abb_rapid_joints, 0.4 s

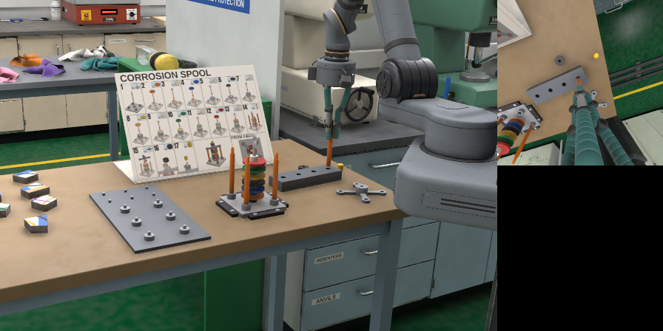R joints 35 14 25 114 -12 47 -45, 407 -342 927, 0 0 -100, -28 -96 0, 10. Torso joints 754. Camera -2 1298 1401, 35 -88 -32, -93 -37 3
MoveAbsJ [35.0,14.1,25.4,114.0,-12.2,47.4,-45.2], vmax, fine, tool0;
g_MoveTo 10.4;
Set_torso [754.3];

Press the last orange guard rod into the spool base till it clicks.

MoveAbsJ [34.1,9.2,20.8,115.3,-12.9,51.3,-58.5], vmax, fine, tool0;
g_MoveTo 6.6;
